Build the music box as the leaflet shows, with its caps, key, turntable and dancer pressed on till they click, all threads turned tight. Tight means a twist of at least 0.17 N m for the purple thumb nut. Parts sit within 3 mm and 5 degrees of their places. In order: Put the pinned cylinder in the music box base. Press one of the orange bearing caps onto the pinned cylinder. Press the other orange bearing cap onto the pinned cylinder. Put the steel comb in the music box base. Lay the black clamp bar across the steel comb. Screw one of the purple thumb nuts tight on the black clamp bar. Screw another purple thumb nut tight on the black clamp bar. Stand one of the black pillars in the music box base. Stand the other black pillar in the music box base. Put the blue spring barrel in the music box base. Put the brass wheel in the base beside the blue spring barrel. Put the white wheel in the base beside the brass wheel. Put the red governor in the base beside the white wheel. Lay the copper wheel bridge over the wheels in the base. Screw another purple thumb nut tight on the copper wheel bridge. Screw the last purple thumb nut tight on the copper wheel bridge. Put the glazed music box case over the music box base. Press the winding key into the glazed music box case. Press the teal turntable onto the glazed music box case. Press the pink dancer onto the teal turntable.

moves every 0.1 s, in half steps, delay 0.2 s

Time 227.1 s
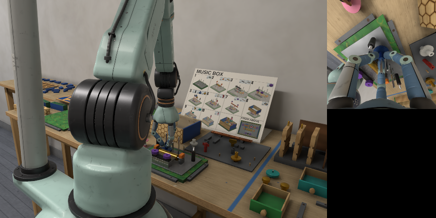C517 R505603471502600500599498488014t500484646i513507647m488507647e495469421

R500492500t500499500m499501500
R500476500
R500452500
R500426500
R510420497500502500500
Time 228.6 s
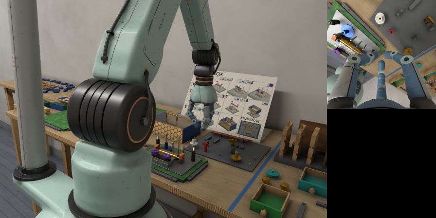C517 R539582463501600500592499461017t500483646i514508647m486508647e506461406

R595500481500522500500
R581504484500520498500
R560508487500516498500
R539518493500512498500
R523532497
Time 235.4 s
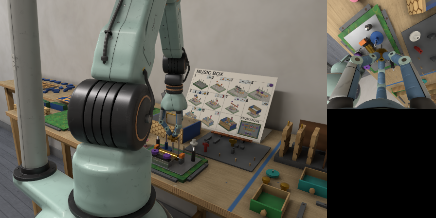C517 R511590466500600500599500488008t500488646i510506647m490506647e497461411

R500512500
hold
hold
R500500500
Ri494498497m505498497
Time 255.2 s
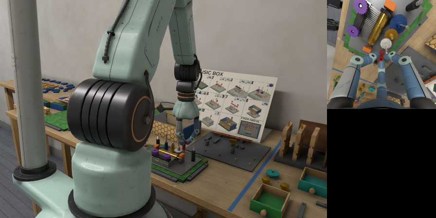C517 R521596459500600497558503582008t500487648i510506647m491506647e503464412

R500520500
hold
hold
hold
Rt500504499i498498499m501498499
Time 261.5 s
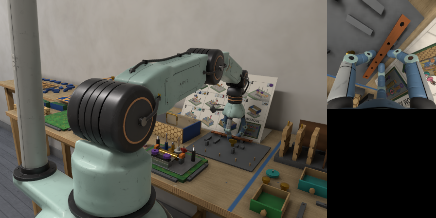C517 R577610507501600501556498583029t500479647i519511647m480512647e530526436

Rm504497500
Rm504497500
Rm505497500
hold
Rm505497499
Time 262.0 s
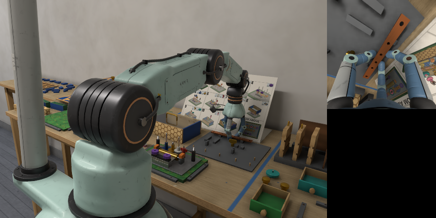C517 R577610508501600501556498583025t500477647i517510646m484509647e530526436

Rt500504498i497499499m503497498
Rt500508497i493496497m507495496
Rt500512495i488493494m510493493
Rm510492493
Rt500511496i494494497m507492495
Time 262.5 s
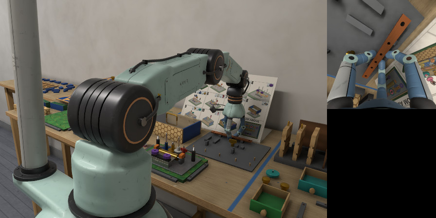C517 R577610507501600501556498583019t500478646i514509645m489508646e530526436

Rt500512495i499496499m504491496
Rt500511496i500496500m502491498
Ri500495499
Rm502490497
hold
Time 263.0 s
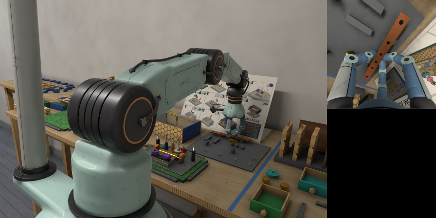C517 R577610508501600501556498583013t500478647i510508643m493508644e530526436

hold
R500482500t500512495i501495499m501490497
R498464500
R491456495
R480460485
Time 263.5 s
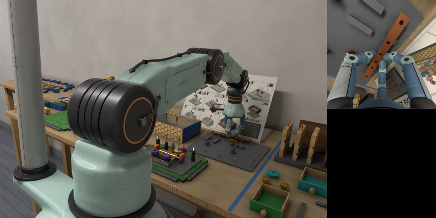C517 R577608508501600501556499583014t500478647i510507643m493507645e530525436

R454466468498500502500
R427472451i501494499m500490497
R412474443496502501500
R409474438496504503500
R407476438496502503500t500513494i502494499
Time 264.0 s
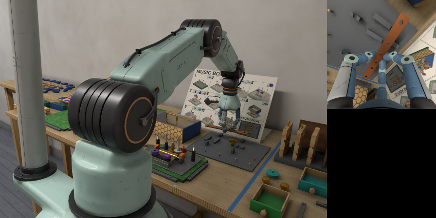C517 R567599501501600501556499583014t500478647i510507644m492507645e525502432

R409476438496502503500
R407476438496502503500
R407476438496502503500
R409474438496502503500
R411474441496502503500
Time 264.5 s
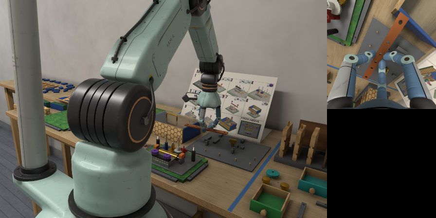C517 R542592485499600498558502581014t500478647i511506644m492506644e513478423

R416478445496502503500
R427482453496502503500
R448494465496502503500
R464506478
R481516488
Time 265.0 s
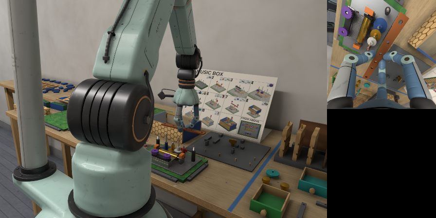C517 R518586469497600496560505580014t500478647i511506644m492506644e500463412

R491520495498500502500
R496516498
hold
hold
hold
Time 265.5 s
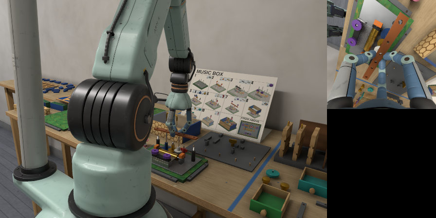C517 R514590466496600494560507580014t500478647i511506644m492506644e499464413

hold
R502502500502502502500
R504506499503502504500i502495500m500491498
R502508498503502504500
R502508500
R500508500
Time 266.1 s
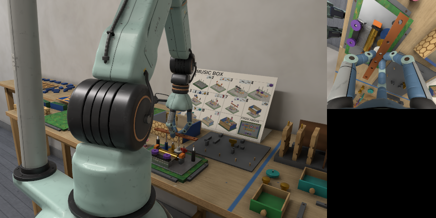C517 R514591466494600495560507579014t500478647i511506644m492506644e501464414

R500508500
hold
hold
hold
R500510500
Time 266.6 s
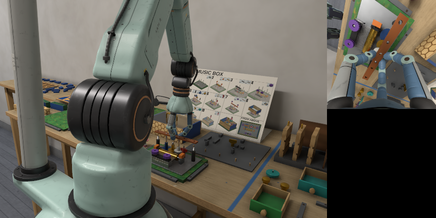C517 R514593466493600496561507579015t500478647i512507644m492507645e501465414

R500520500
R500522500
R500518500
R500516500i500494499
R500512500
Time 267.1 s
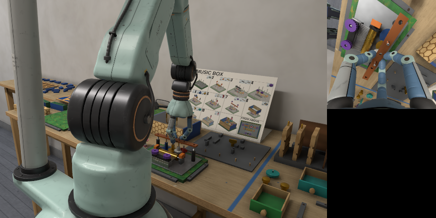C517 R514597466493600496561507579015t500478647i512507644m492507645e502467416

hold
hold
R500500500
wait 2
R500502500
R500506498
R500510500
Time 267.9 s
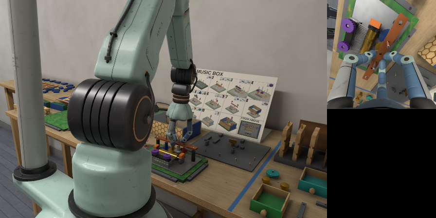C517 R514599466493600496561507579015t500478647i511506644m492507645e502468418

R500508500
R500504500
hold
hold
Rt500510496i500496499m501496499
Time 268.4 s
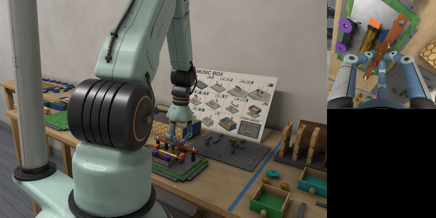C517 R514601466493600496561507579015t500478647i511506644m492507645e502469419

Rt500503499i500498500m500498500
Rt500499500i501501500m499500500
Rt500497500i503501500m497501500
Rt500495500i505502500m495502500
Rt500495499i510505501m486506501
Rt500497499i508505502
